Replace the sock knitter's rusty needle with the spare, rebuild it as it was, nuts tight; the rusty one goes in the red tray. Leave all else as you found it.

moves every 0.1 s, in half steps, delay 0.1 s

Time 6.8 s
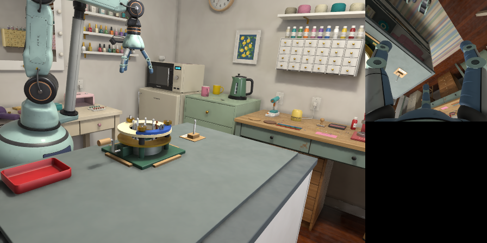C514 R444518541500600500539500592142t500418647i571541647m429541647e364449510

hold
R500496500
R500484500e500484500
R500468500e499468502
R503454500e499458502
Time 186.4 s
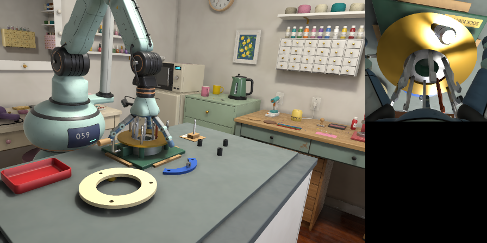C514 R472570451500600500588500547142t500391627i593554630m406555630e429441486

hold
R500500500
Rt500506505i494496504m506496504
Rt500512510i489493509m511493509
Ri489493508m511493508
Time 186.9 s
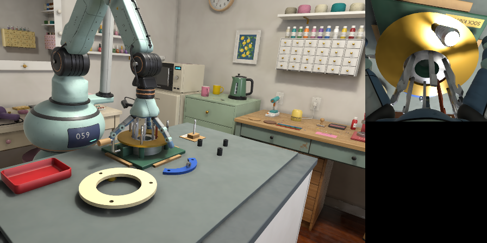C514 R472571451500600500588500547142t500392628i592553631m408554631e429441486

Rt500514510i491495507m510494507
Rt500513509i495497504m502499502
R501500498t500506504i498499501
Rt500512504i480488509m520489509
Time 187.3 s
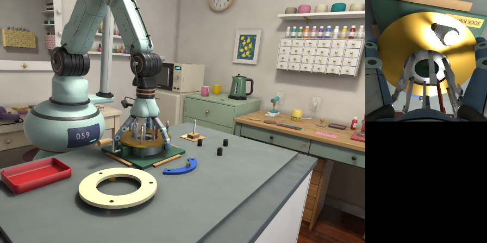C514 R472571451500600500588500547142t500405640i584548638m416548637e429441486

Rt500526508i459476513m541476513
Rt500539509i443467509m556468509
Ri444469509m554470509
Ri445470509m552472508
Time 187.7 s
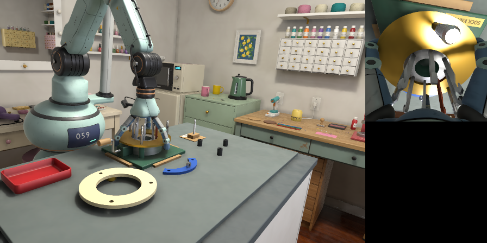C514 R472570451500600500588500548142t500409640i581546639m421545639e429441486

Rm552472508
Rm552473508
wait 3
R499498502
R499496502
R500492500
R500490500i444470508m553474508
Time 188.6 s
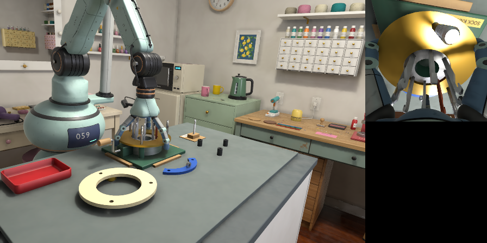C514 R472570451500600500588500548142t500410640i580546639m421545639e428441486

hold
R500492500
hold
hold
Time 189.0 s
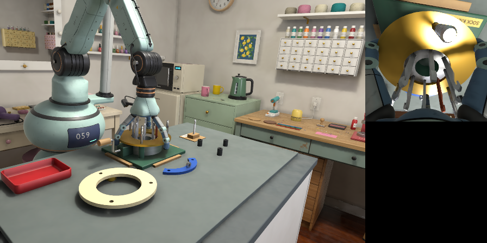C514 R472570451500600500588500547142t500410640i580546639m421545639e428441486

hold
R500488500
R500480500m553475508
R499470502
R499458502
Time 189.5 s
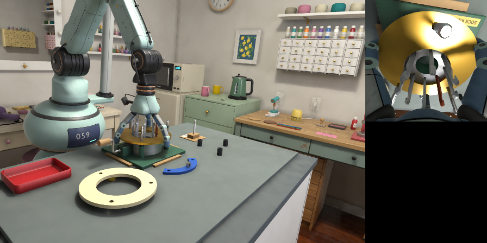C514 R472568451500600500588500547142t500410640i580546639m421545639e427440486

R500454500
R500458500
R500462500
R500462500
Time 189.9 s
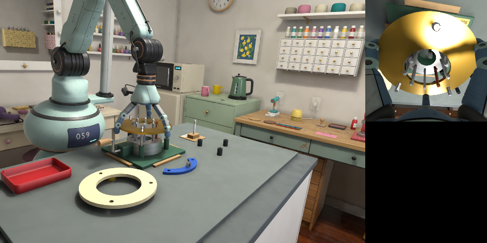C514 R472559451500600500588500547142t500410640i580546639m421545639e424437490

R499458502t501536509i443469508m553476508
R497460501
R500460500
R506462501
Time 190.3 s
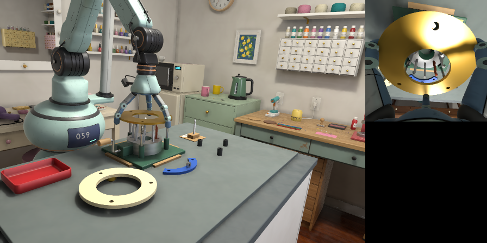C514 R472552451500600500588500547142t500410640i580546639m421545639e420434492

R533470511
R562480519
R587486527
R595486528
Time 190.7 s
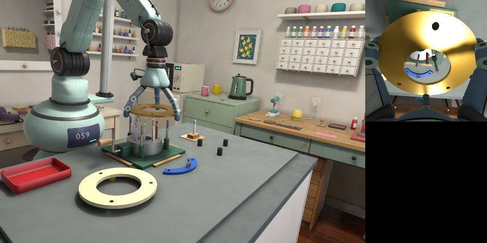C514 R481547454500600500588500547142t500410640i580546639m421545639e422434494

R599488530
R594490530
R598494532t501535509i442469508m553476508
R599496530
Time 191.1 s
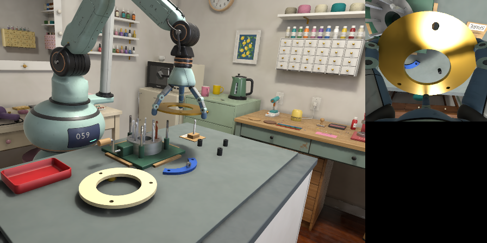C514 R502545460499600500588501547142t500410640i580546639m421545639e433440494

R597502529
R595508528
R590520528
R582532527
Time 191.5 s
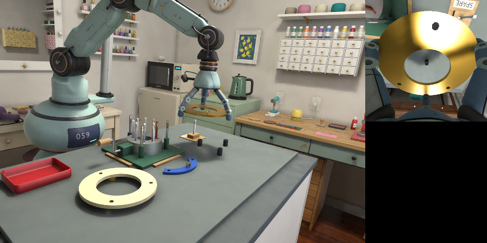C514 R523547467499600500588501547142t500410640i580546639m421545639e446451495

R560544519
R535548510t501535509i441469508m553477509
R512540503t501534509
R502532501t501534509
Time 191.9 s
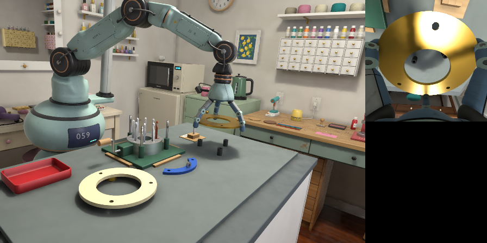C514 R535558470499600500588501547142t500410640i580546639m421545639e457464495

R498528499t501534509i441468508
R498528499t501534509
R497528501t501534509i440468508
R497528501t501534509
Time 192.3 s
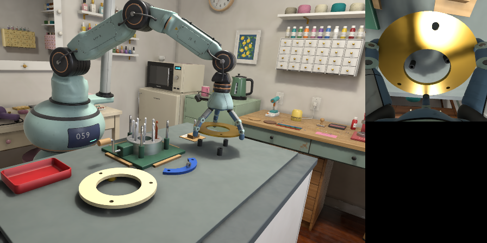C514 R535565470500600500588500547142t500410640i580546639m421545639e459468495

R500526500t501534509
R500528500t501534509
R498530499t501534509
R497526501t501534509m552477509
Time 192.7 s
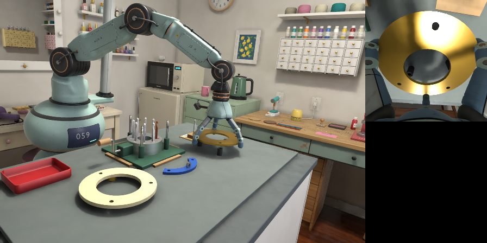C514 R535573470500600500588500547142t500410640i580546639m421545639e461471494

R499516502t501534509
R500506500t502534509
R500500500t502534509
R498500499t502533509i439468508
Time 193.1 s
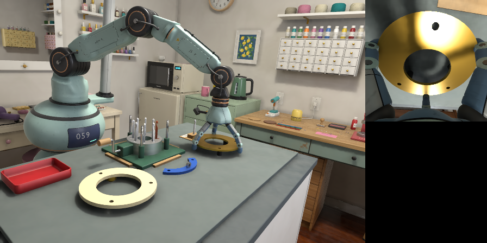C514 R535577470500600500588500547142t500410640i580546639m421545639e462473494

R497500501t502533509
Rt502533509
Rt502533509
R500500500t502533509
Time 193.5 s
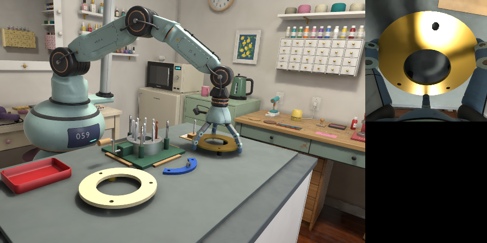C514 R535577470500600500588500547142t500410640i580546639m421545639e462473494

Rt502533509
R500504500t501525508i454476511m538482510
Rt501508503i485492507m513494506
R500500500t500499499i501500500m499500500
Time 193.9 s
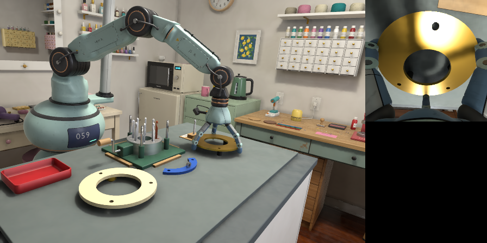C514 R535577470500600500588500547142t500409640i580546639m420545639e462473494

Rt500497498i502501498m498502499
Rt500496497i503502498m497502498
Rt500482485i512507492m488508492
R500496500t500483487i514509490m486509490
